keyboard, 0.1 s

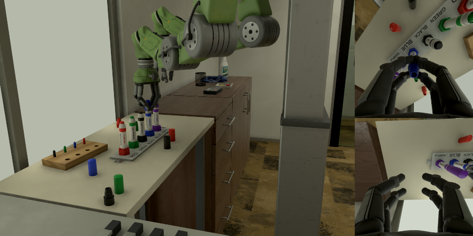R -60 193 1418, 0 100 0, -33 0 -94, 35, tips 18 -26 147, 18 26 146, -18 26 146, -18 -26 146. L -119 272 1223, 0 100 0, -89 0 -45, 0, tips 19 5 146, 18 -6 146, -18 -6 146, -18 5 146. Base. Camera 398, -1 25 97, 100 2 0

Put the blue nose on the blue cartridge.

L> e13
